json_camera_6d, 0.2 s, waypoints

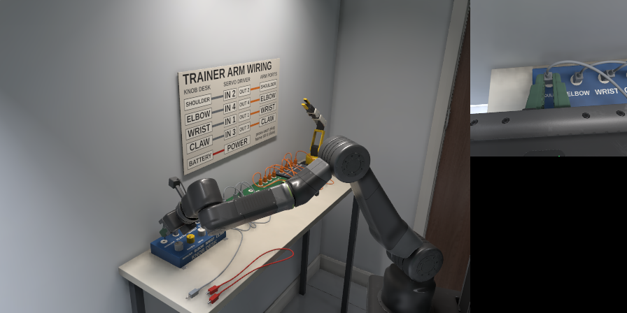R -199 216 1075, -55 53 65, 61 -28 74, 11. Base. Camera 1463, -1 -94 -34
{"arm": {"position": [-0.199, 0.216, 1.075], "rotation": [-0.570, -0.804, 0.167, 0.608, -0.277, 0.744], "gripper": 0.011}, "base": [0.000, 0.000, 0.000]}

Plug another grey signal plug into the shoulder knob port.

{"arm": {"position": [-0.201, 0.216, 1.076], "rotation": [-0.569, -0.805, 0.166, 0.609, -0.277, 0.744], "gripper": 0.000}, "base": [-0.001, 0.000, 0.000]}
